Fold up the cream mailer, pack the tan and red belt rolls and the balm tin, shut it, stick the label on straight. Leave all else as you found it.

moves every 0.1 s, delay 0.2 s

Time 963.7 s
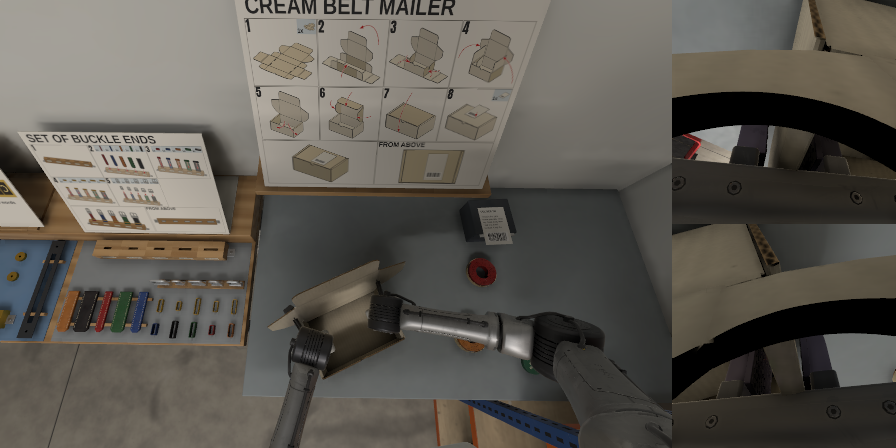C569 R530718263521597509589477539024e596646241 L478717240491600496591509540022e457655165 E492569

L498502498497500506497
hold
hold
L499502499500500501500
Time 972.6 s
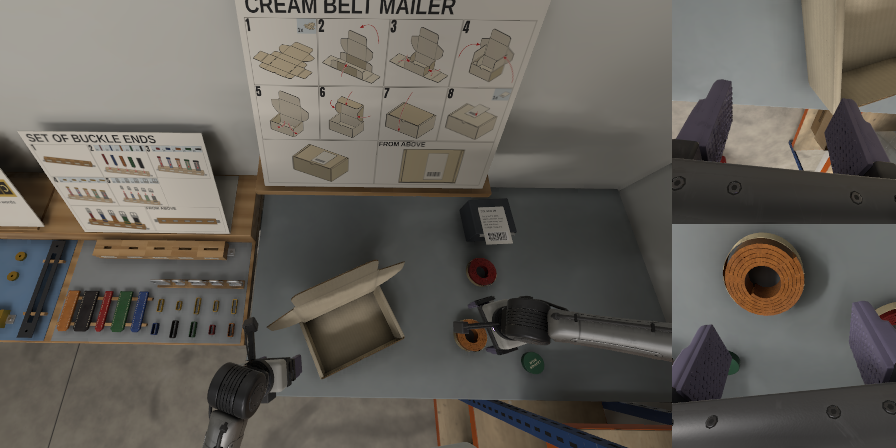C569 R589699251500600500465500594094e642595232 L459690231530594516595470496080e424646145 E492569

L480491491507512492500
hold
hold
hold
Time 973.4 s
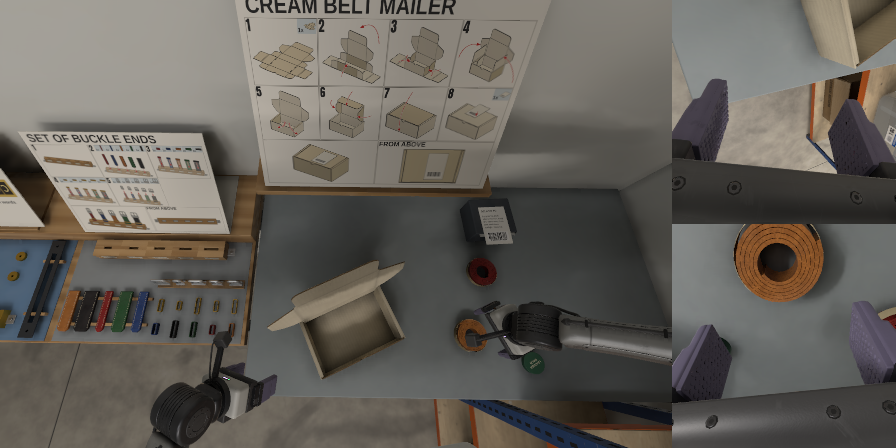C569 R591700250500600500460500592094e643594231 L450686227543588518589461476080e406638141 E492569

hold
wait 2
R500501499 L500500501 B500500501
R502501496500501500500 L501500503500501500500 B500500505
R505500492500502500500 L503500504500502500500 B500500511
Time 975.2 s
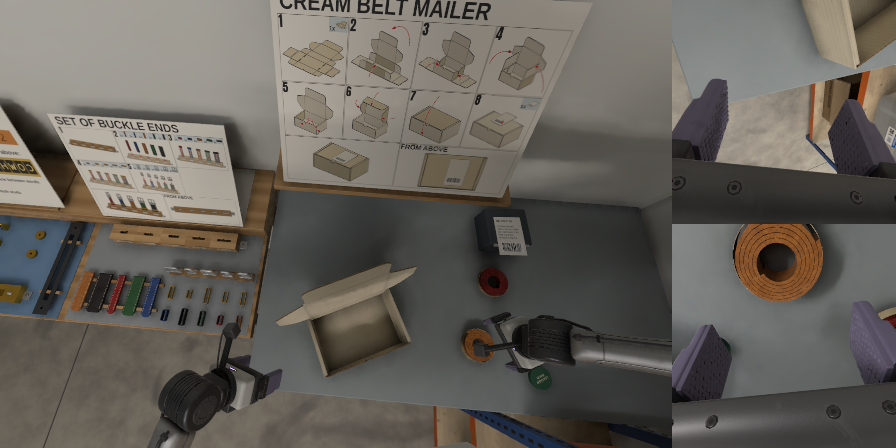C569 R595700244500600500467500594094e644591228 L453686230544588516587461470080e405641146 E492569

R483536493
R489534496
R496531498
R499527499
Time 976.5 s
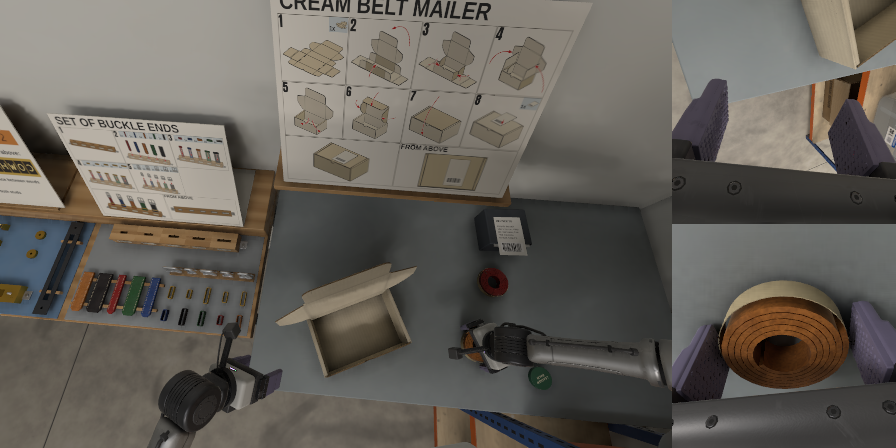C569 R589722241500600500467500594094e636610230 L453686230544588516587461470080e406641146 E492569

R500501500
hold
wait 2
R499482500
R497463501
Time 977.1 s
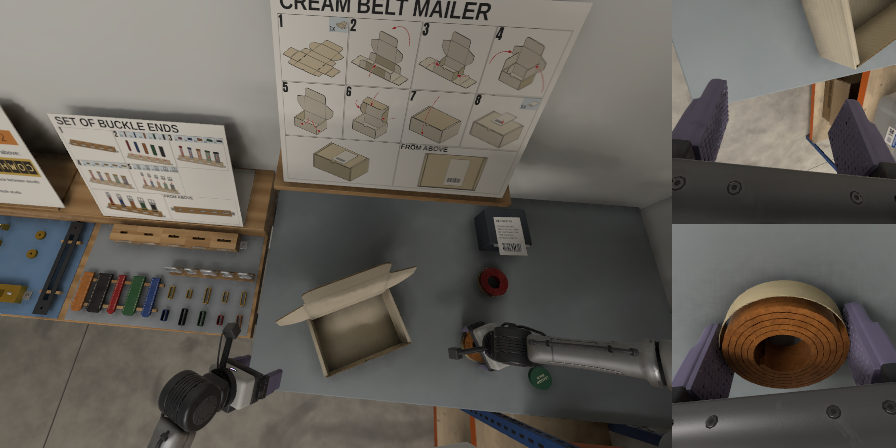C569 R589722241500600500467500594084e636610230 L453686230544588516587461470080e406641146 E492569

R489452503
R477452503
R463458504
R455467504
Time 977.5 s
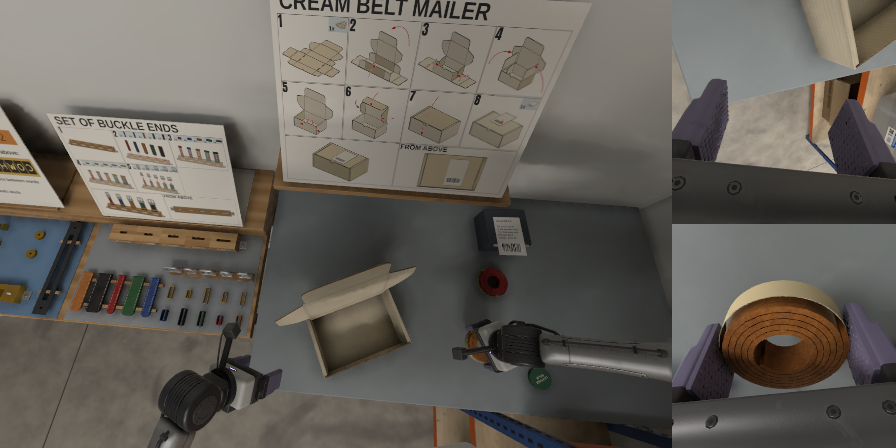C569 R586707242500600500467500594084e640603230 L453686230545588516587461470080e405641146 E492569

R448480505
R444491504e476537518
R442498504e468544520
R442500504e463545520
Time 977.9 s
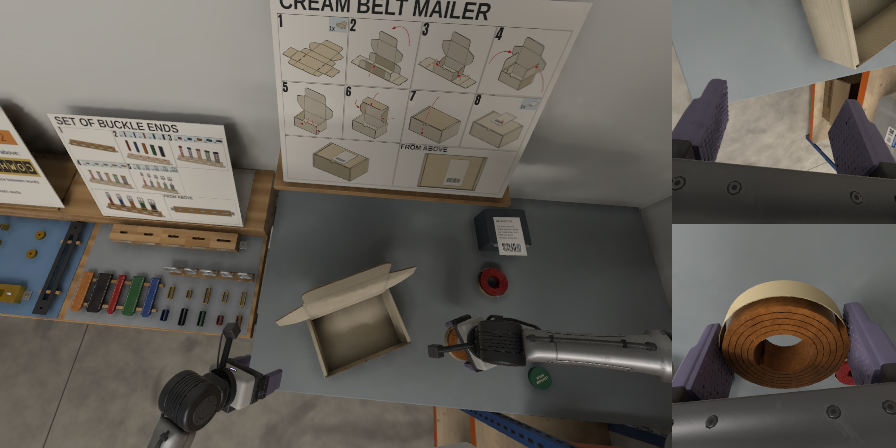C569 R567695244500600500467500594084e638606233 L453686230544588516587461470080e405641146 E492569

R442501504
R442502504
R442502504
R442501504
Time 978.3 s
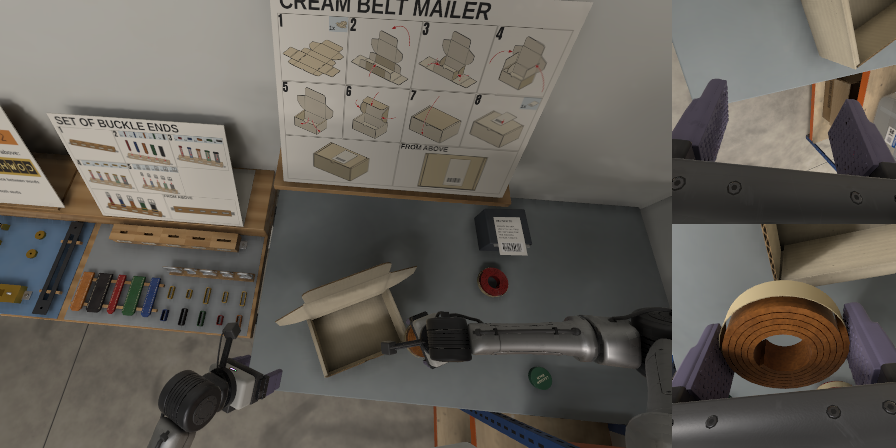C569 R542695246500600500467500594084e623624241 L453686230544588516587461470080e406641146 E492569

R442501504
R442501504
R442501504
R446501504
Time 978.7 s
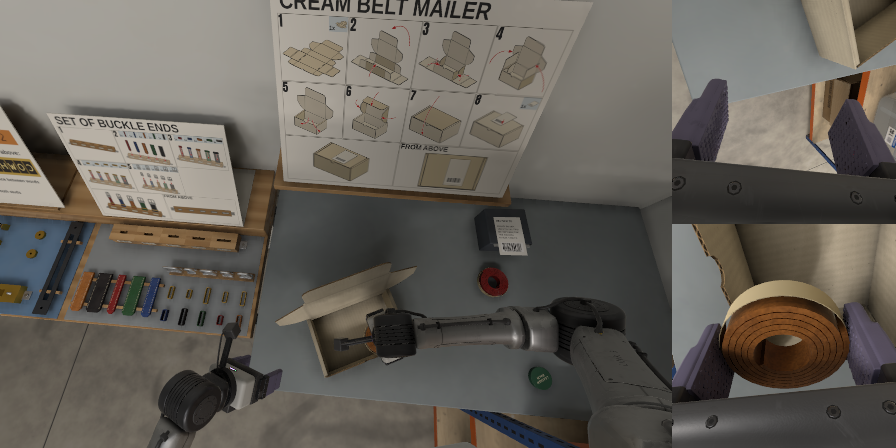C569 R515696248501600500466500594084e596643249 L453686230544588516587461470080e406641146 E492569

R466500503
R488500501500500501500
hold
hold
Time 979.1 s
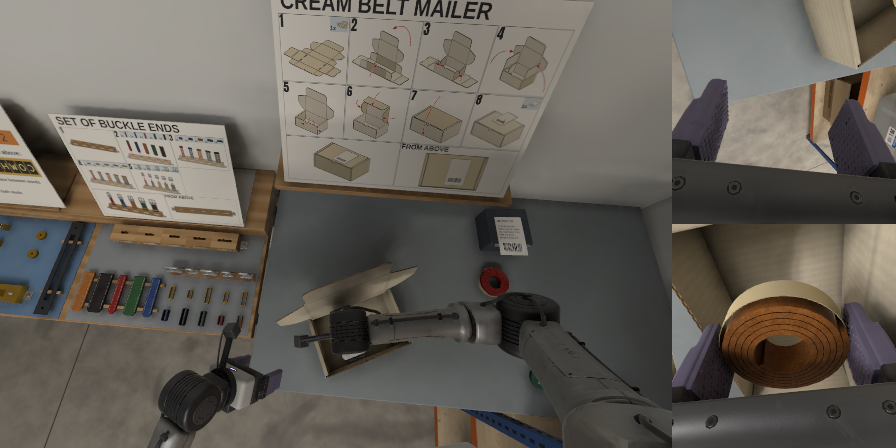C569 R499697249500600500467500594084e581647251 L453686230544588516587462470080e406641146 E492569

hold
hold
hold
R501499499
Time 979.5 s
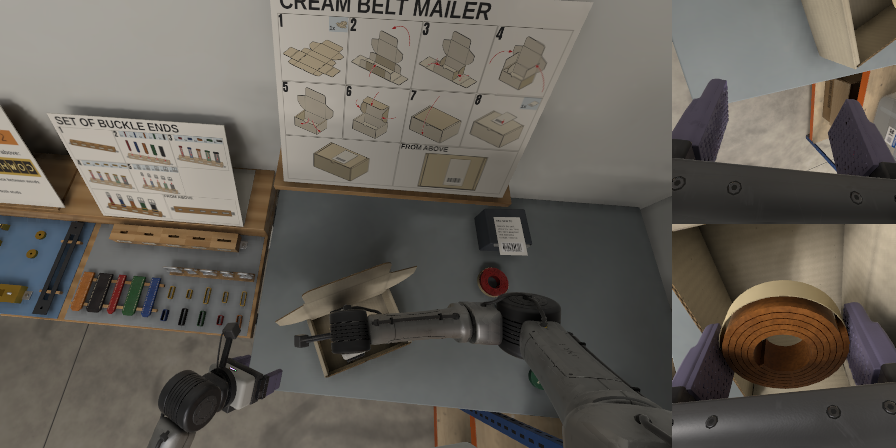C569 R500697249500600500467500594084e582647251 L453686230544588516587461470080e406641146 E492569

hold
R501500500
hold
hold
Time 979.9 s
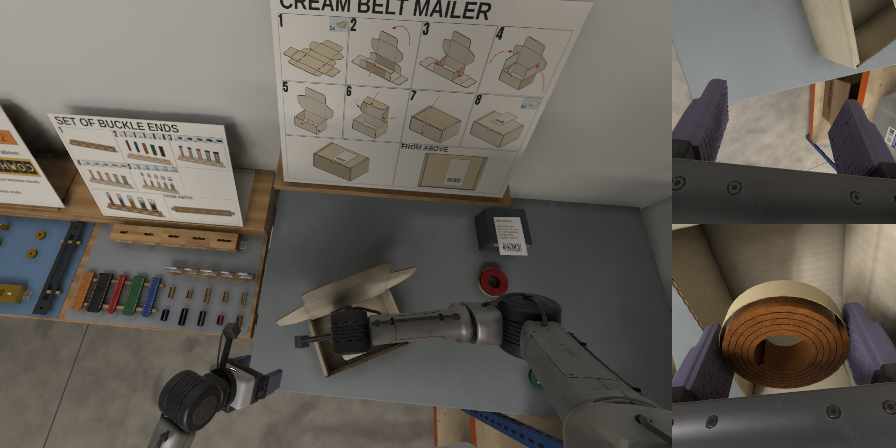C569 R500697249500600500467500594084e582647251 L453686230544588516587461470080e406641146 E492569

R497513497
R494527495
R495536495500500499500
R498537499
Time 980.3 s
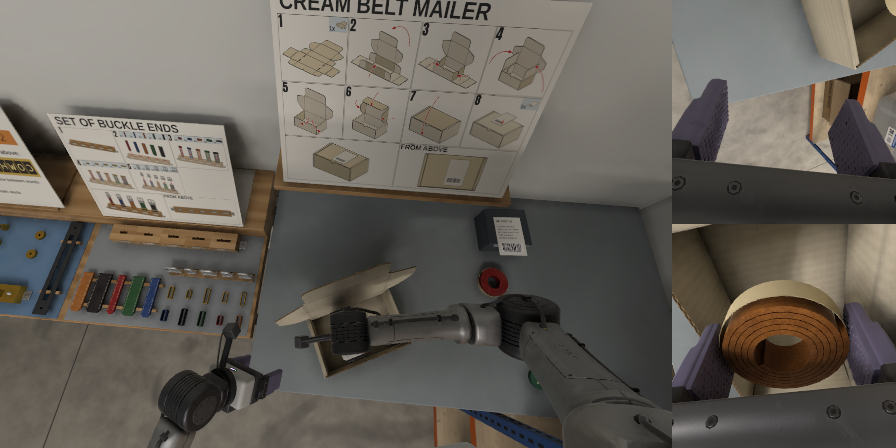C569 R499702248500600500467500594084e580649249 L453686230544588516587461470080e406641146 E492569

R501536500
R501532500
R500524500
R499515500500500501510
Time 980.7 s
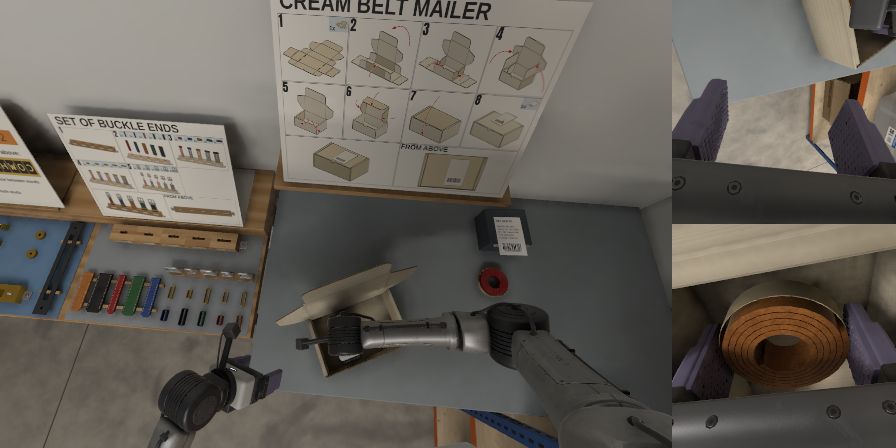C569 R499718248501600500467501594084e578651246 L453686230544588516587461470080e405641146 E492569

R500507500
hold
R501501500
hold
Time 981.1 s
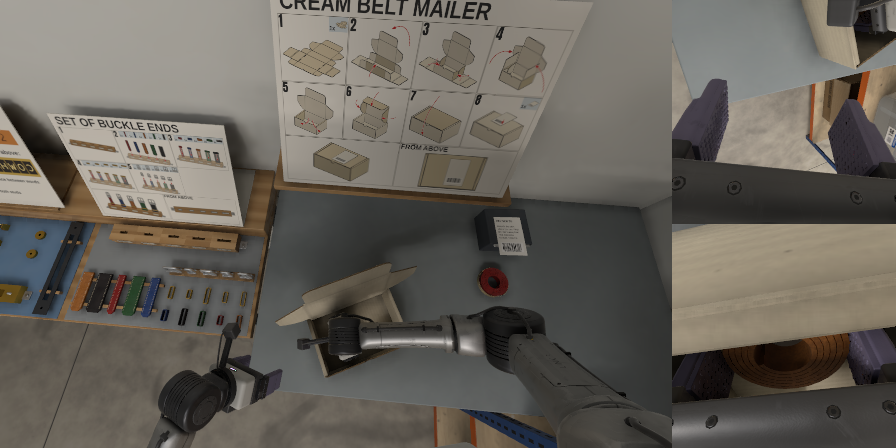C569 R499722248500600500467500594084e577652245 L453686230544588516587461470080e406641146 E492569

hold
hold
hold
R500476500e504495508
R500453501e508491513
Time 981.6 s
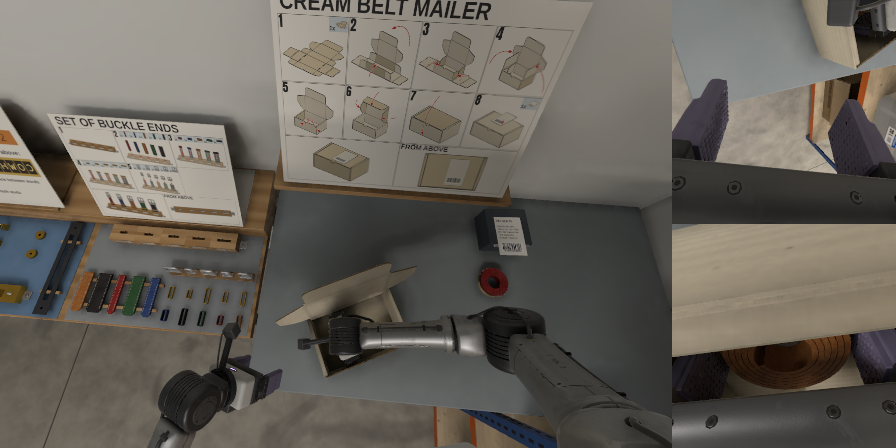C569 R499722248500600500467500594094e577652245 L453686230544588516587461470080e406641146 E492569

R501442502e509490514
R505446502
R521460507500497499500
R540477514500494499500
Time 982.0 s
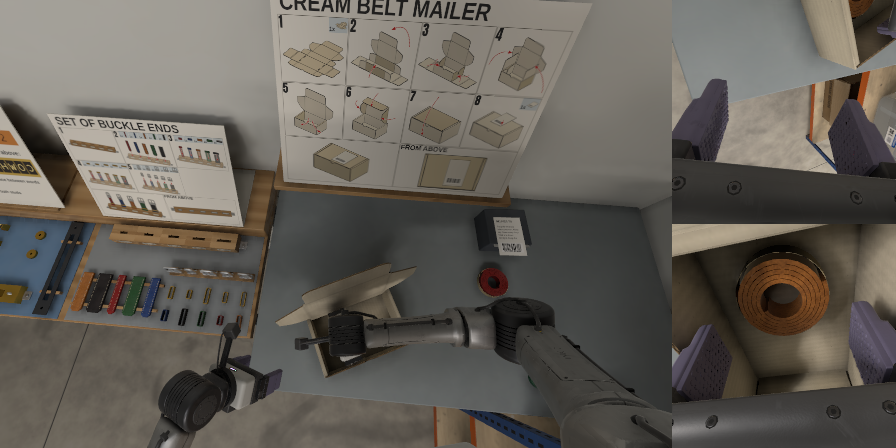C569 R499704248500600500467500594094e580649249 L453686230545588516587461470080e406641146 E492569

R552490518500493500500
R555497519500492500500
R554501519500492500500
R554501519500492500500
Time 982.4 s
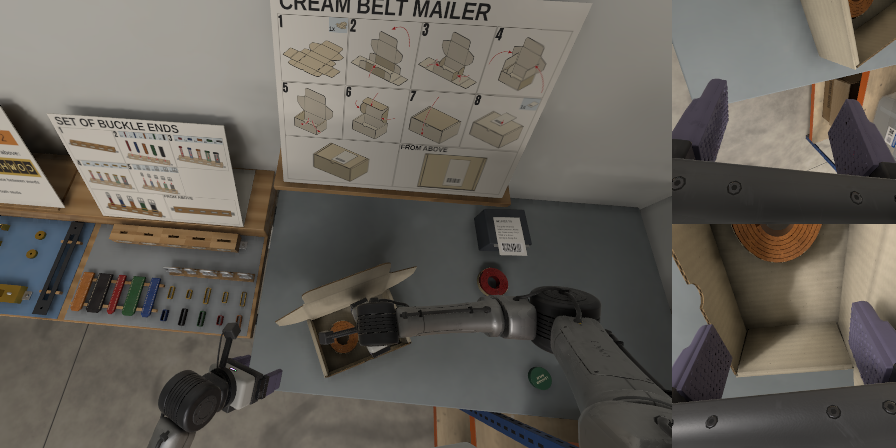C569 R516695253500600500459500591094e594641253 L453686230545588516587461470080e405641146 E492569

R554501519500492500500
R555501519500492499500
R554501519500492499500
R554500519500492500500
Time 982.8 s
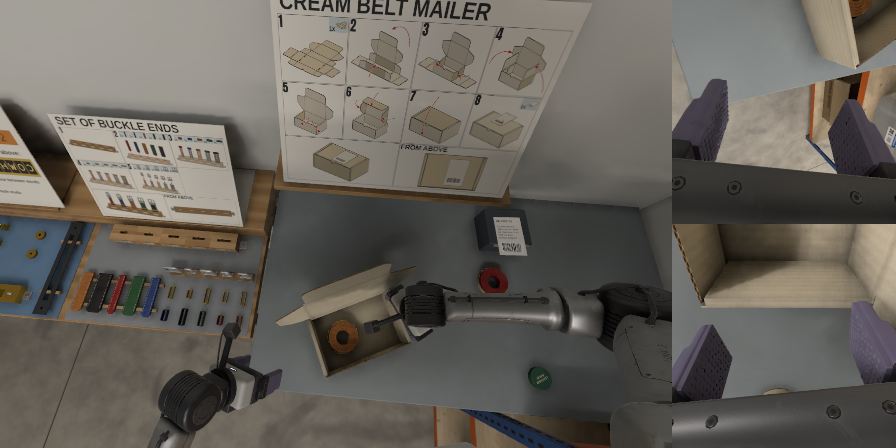C569 R539695261500600500448500586094e614627251 L453686230545588516587461470080e405641146 E492569

R554501520500492500500
R554502520500492500500
R553502521500491500500
R553503522500489500500
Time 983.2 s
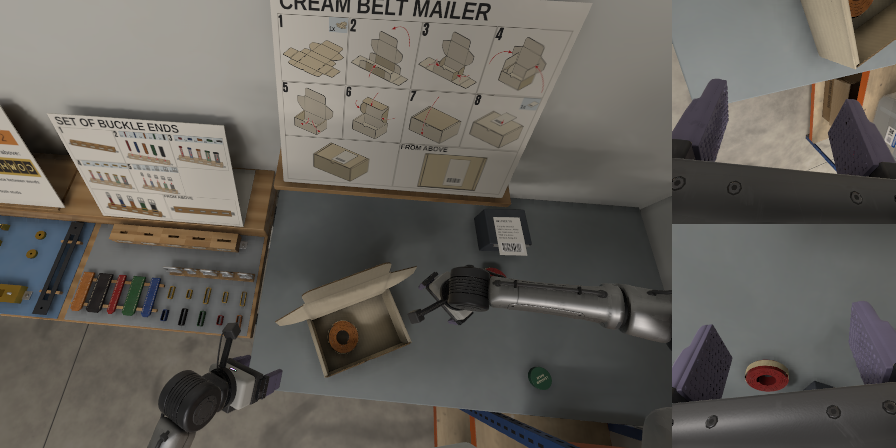C569 R562695269500600500438500579094e628612247 L453686230545588516587461470080e405641146 E492569

R553504523500488500500
R553504523500488500500
R552505523500488500500
R552505523500488499500
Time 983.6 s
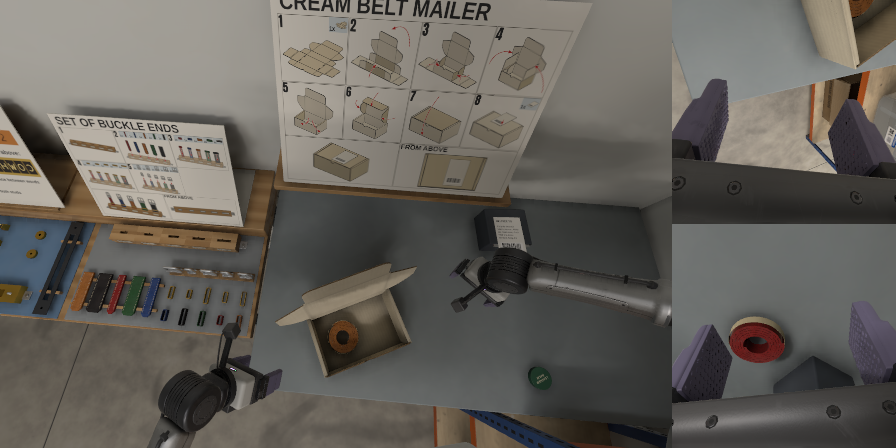C569 R584697278500600500427500568094e636601243 L453686230545588516587461470080e406641146 E492569

R552505523500488499500
R549504521500489500500
R531502514500493500500
R511501505
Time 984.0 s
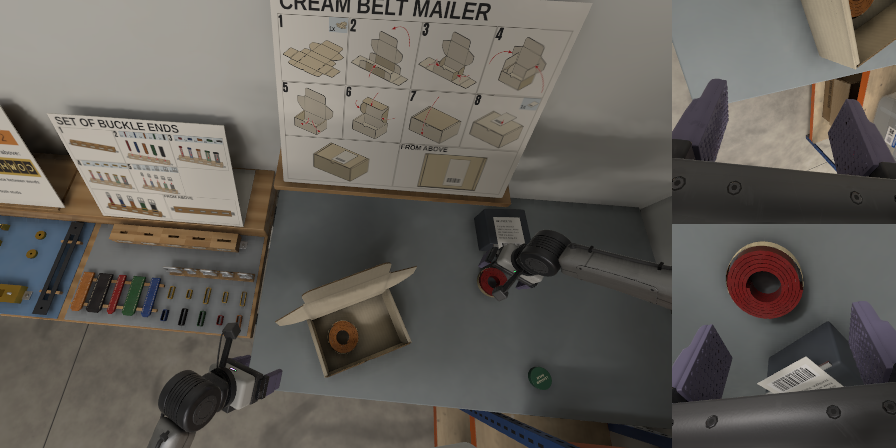C569 R609699289500600500415500553094e639594241 L453686230544588516587461470080e406641146 E492569

hold
hold
hold
hold
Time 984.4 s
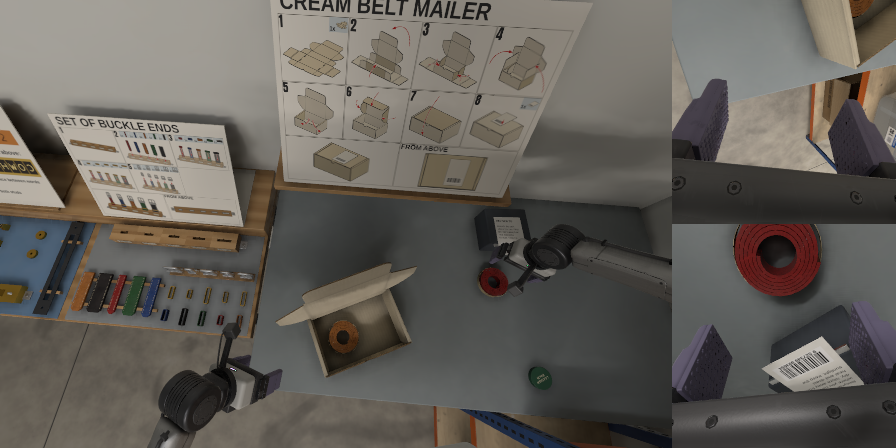C569 R611699290500600500414500551094e640594241 L453686230544588516587461470080e406641146 E492569

R495515492
R492530485
R490537483e490520507
R493534488
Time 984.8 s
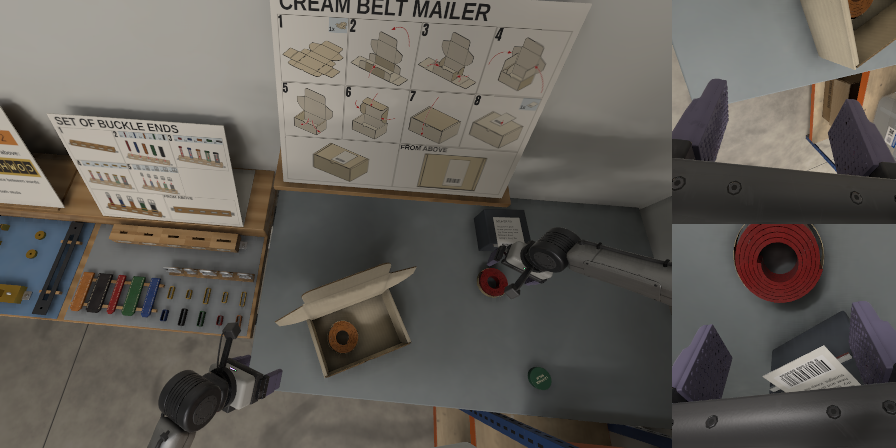C569 R610703288500600500414500551094e639595241 L453686230545588516587461470080e405641146 E492569

R496531495
R499528497
R499521499
R500512500
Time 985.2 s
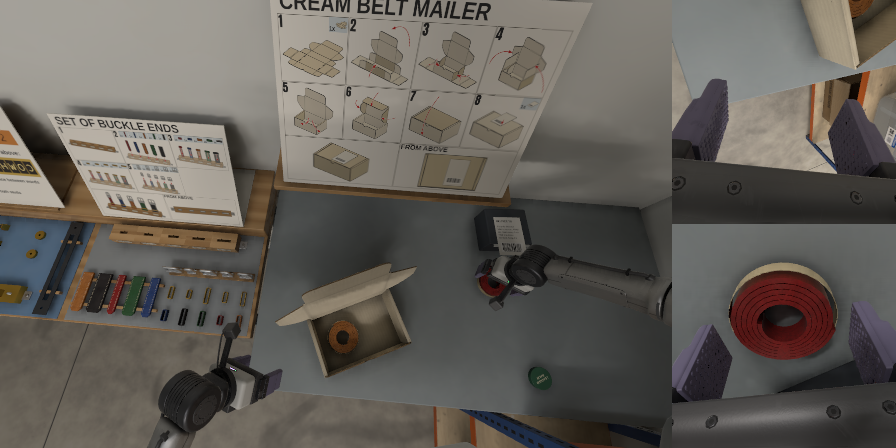C569 R608718284500600500414500551094e635604244 L453686230544588516587461470080e405641146 E492569

hold
R501501500
R500500500500499500481
hold
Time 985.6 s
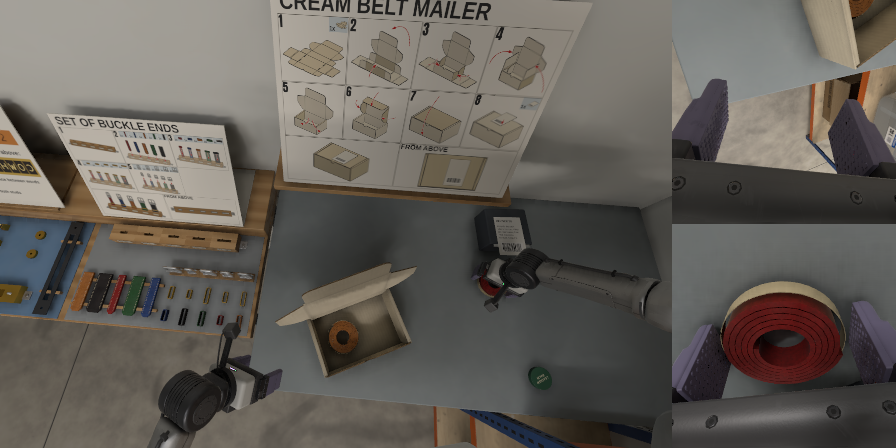C569 R608722283500600500414500551094e632608245 L453686230544588516587461470080e406641146 E492569

R500500500
hold
hold
hold
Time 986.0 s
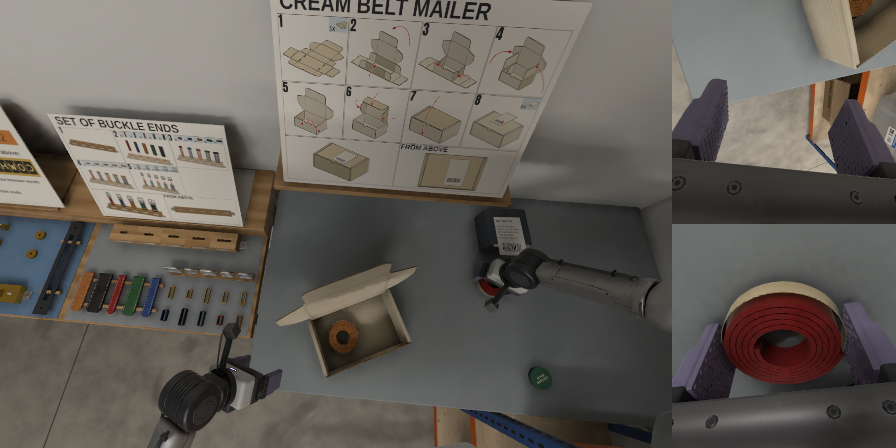C569 R608722283500600500414500550083e632608245 L453686230544588516587461470080e406641146 E492569

hold
R500500500500501500490
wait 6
R499482500
R497463499
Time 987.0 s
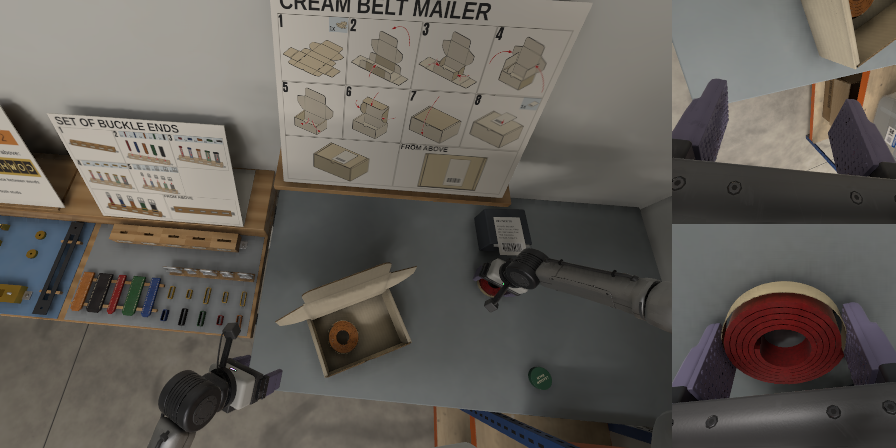C569 R608722283500600500414500551082e632608245 L453686230544588516587461470080e406641146 E492569

R490452497
R478453493
R465458488500502501500
R458466486500504501500
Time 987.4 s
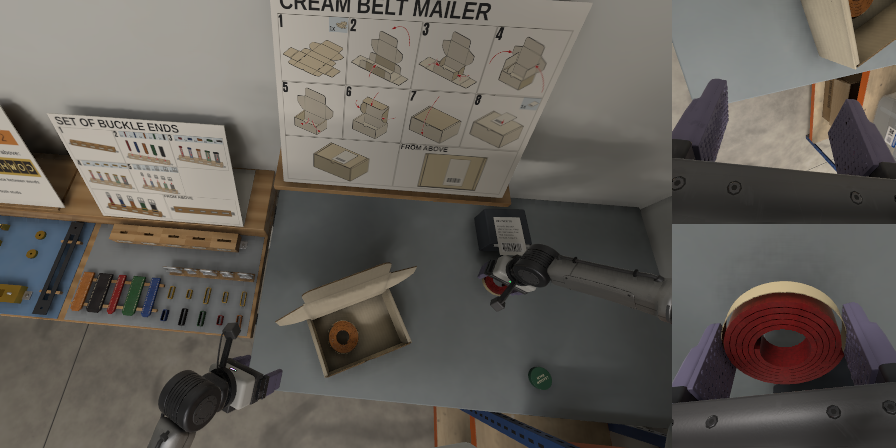C569 R606710283501600500414500551082e637600242 L453686230545588516587461470080e405641146 E492569

R452479483500507500500
R447491482500510500500
R444498481500511500500
R444501481500511501500
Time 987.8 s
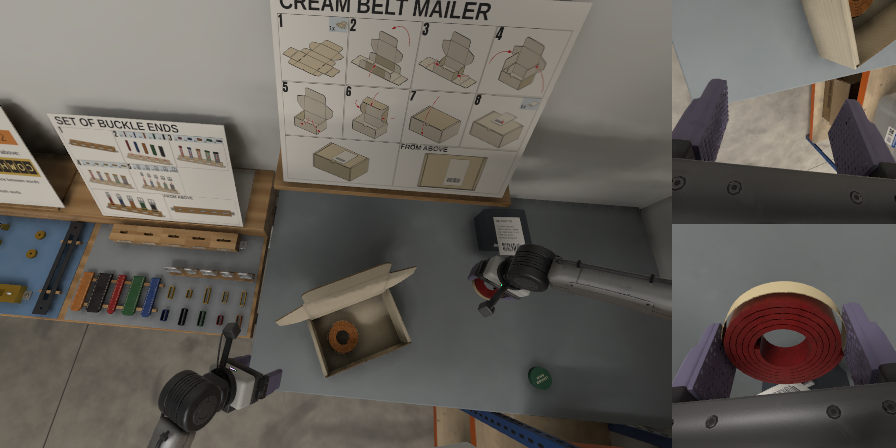C569 R590696277500600500417500556082e639596241 L453686230545588516587461470080e405641146 E492569

R445502481500511501500e479530514
R446501481499511500500
R446501482499511500500
R445501482500511500500
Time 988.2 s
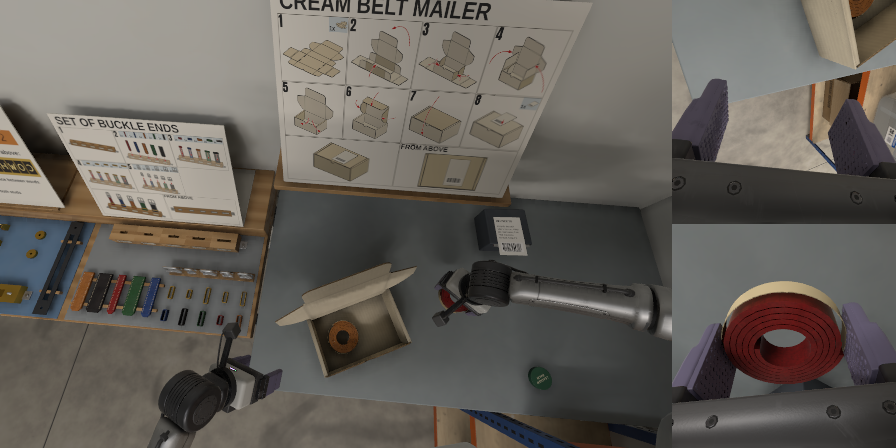C569 R566696270500600501427500569082e632607245 L453686230544588516587461470080e406641146 E492569

R445501481500511500500
R445501481500511500500
R446502481500511500500
R446501481500511501500
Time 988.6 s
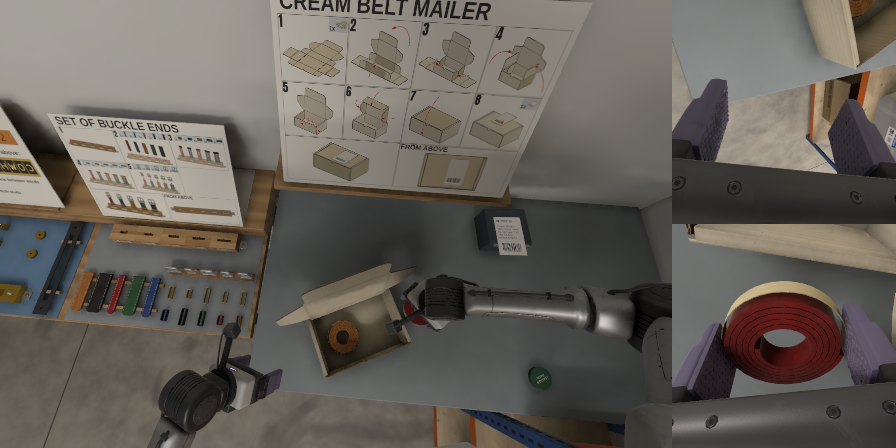C569 R543696262500600500439500579082e619623250 L453686230544588516587461470080e406641146 E492569

R446501481500512501500
R445501482500512500500
R445501481500511500500
R449501483500510500500
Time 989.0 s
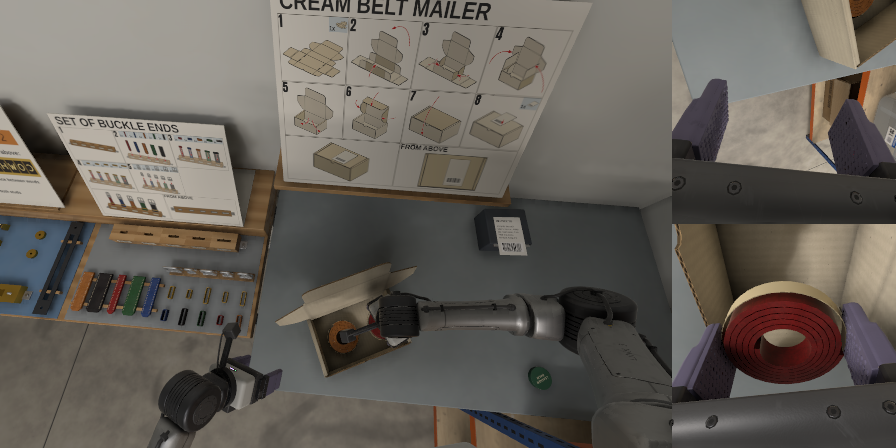C569 R520697255500600500454500589082e601638251 L453686230544588516587461470080e406641146 E492569

R468501489500506500500
R489500496
hold
hold
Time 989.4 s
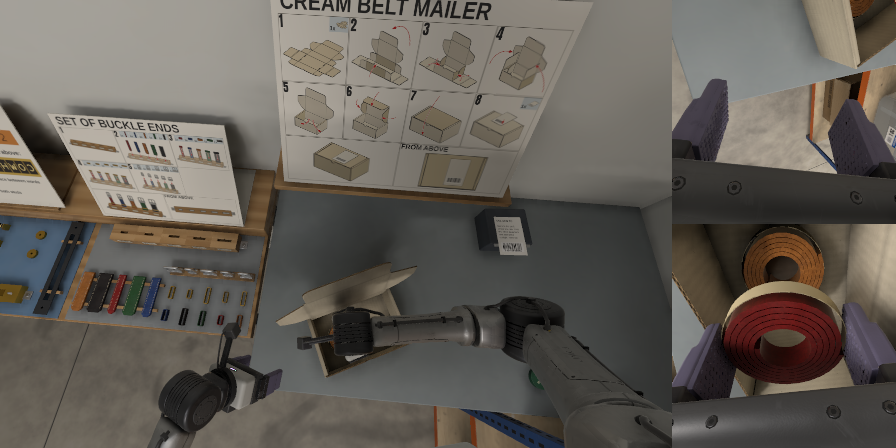C570 R500697248500600500466500594082e582648249 L453686230544588516587462470080e406641146 E492569

hold
hold
R496514499500501500500
R493529498
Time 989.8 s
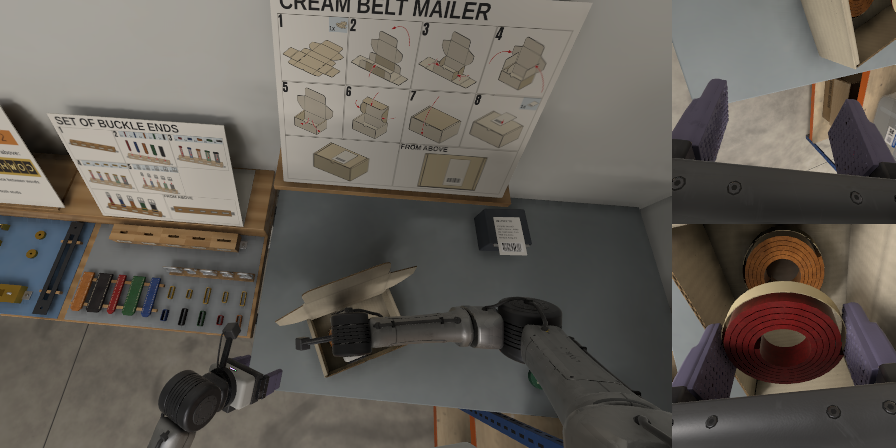C569 R501697248500600500466500594082e582648249 L453686230544588516587461470080e406641146 E492569

R493538497
R497536499
R501527501e496502497
R501516500501500500511e498501500
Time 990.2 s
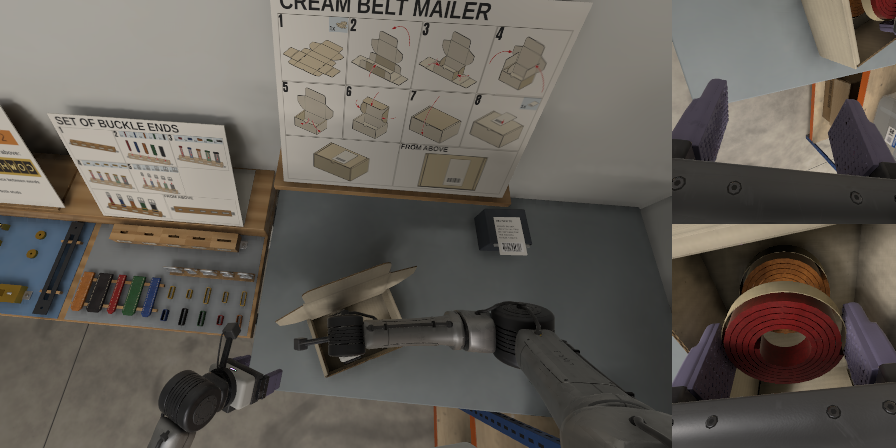C569 R498707247500600500467500594082e579650247 L453686230544588516587461470080e406641146 E492569

R500507500
R499503500
R500501500
hold
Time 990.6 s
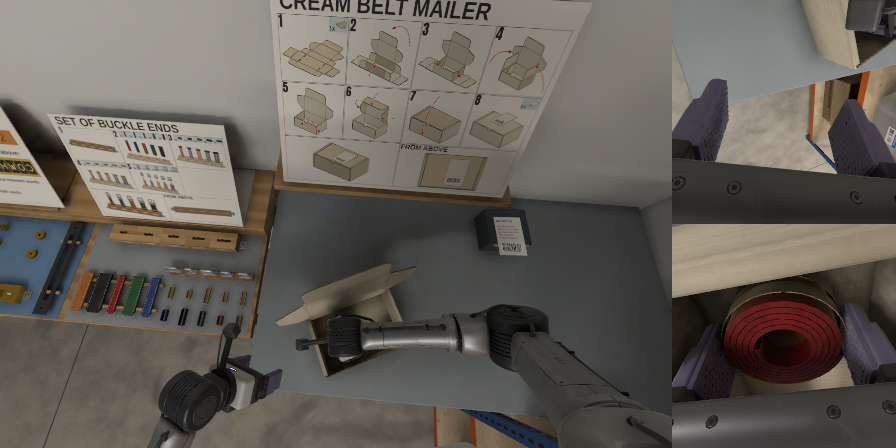C569 R499715247500600501467500594082e578651246 L453686230544588516587461470080e406641146 E492569

hold
hold
hold
R500475500
R502451500500500500485
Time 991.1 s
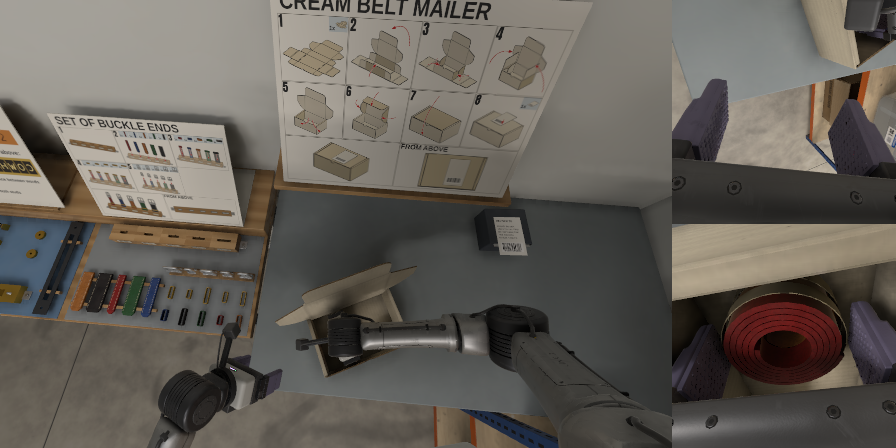C569 R499716247500600501467499594093e578651246 L453686230544588516587461470080e406641146 E492569

R514447498
R530460495
R546479492
R557494491
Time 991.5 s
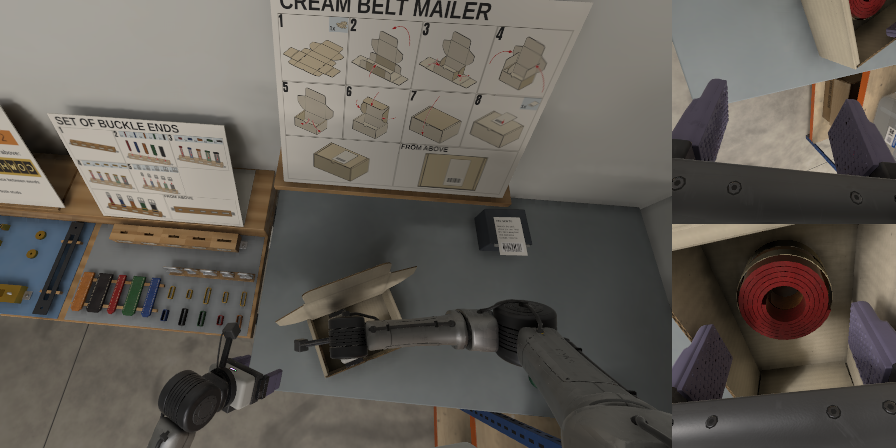C569 R502698247500600501467499594093e586647248 L453686230544588516587461470080e406641146 E492569

R562502489
R562502489
R561502489
R560502490
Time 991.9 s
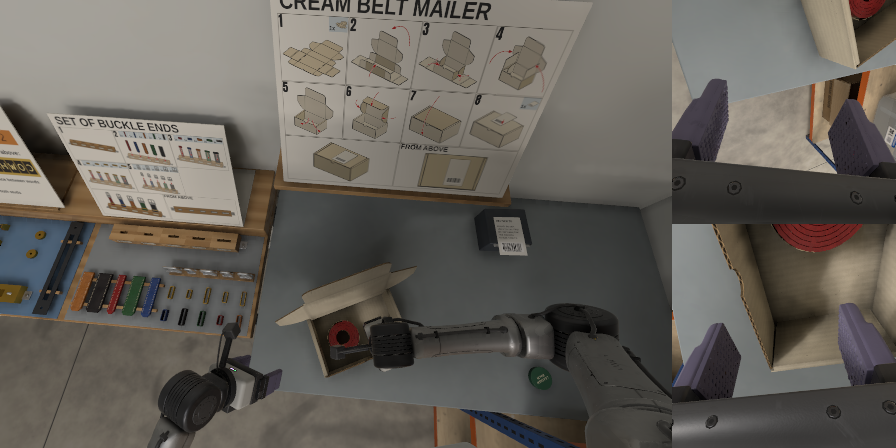C569 R525695242500600501467499594078e609637242 L453686230545588516587461470080e405641146 E492569

R561503489
R561503489
R561503490
R560502490
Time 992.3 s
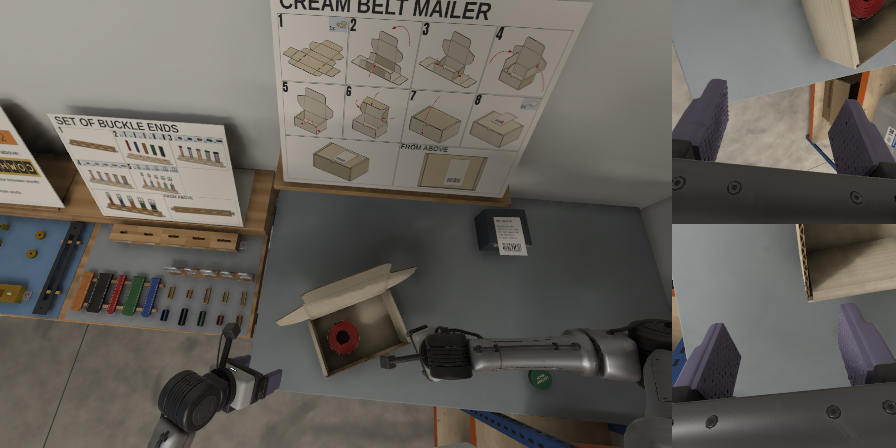C569 R548696238500600501467499594078e625624236 L453686230545588516587461470080e405641146 E492569

R560502490
R561502489
R561503490
R560503490
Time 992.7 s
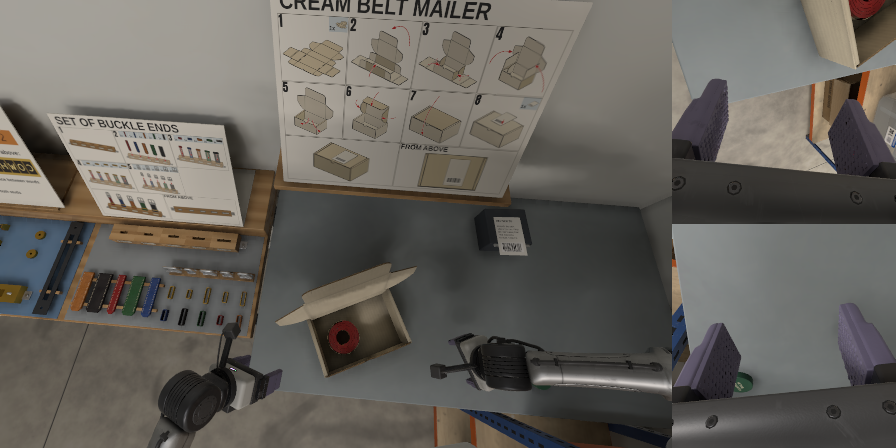C569 R576697233500600501467499594078e642599227 L453686230545588516587461470080e405641146 E492569

R560502489
R560502489
R561502489
R561502490
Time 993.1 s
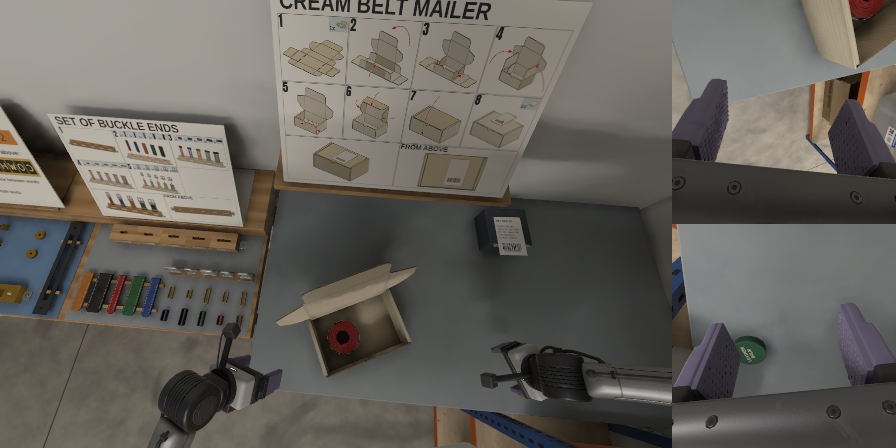C569 R598698229500600501467499594078e646586224 L453686230545588516587461470080e405641146 E492569

R560502490
R556502490
R536501493
hold
